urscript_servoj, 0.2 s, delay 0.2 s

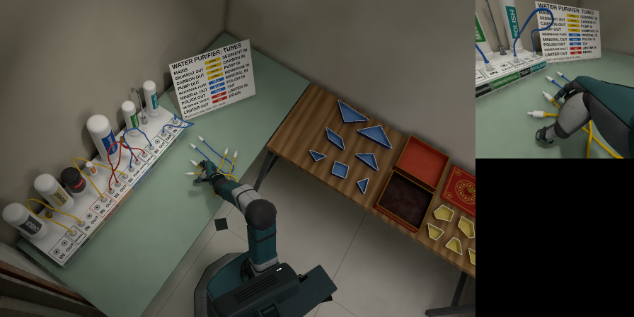R joints 8 14 133 -16 52, 571 -32 42, 41 42 -81, 69 -73 -3, 50, tips 15 3 125, 15 91 125, 6 44 75. Torso joints 480. Base. Camera -12 351 1580, 32 -33 -89, -56 -82 11
servoj([0.1318, 0.2482, 2.3231, -0.2733, 0.9060])
rq_move(123)
set_thumb([0.015, 0.003, 0.125])
set_index([0.015, 0.091, 0.125])
set_middle([0.006, 0.044, 0.075])
set_torso([0.480])
set_base([0.000, 0.000, 0.0000])

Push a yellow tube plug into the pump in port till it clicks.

servoj([0.1304, 0.2501, 2.3206, -0.2730, 0.9070])
rq_move(180)
set_thumb([0.016, 0.016, 0.107])
set_index([0.017, 0.073, 0.108])
set_base([0.000, 0.000, -0.0001])
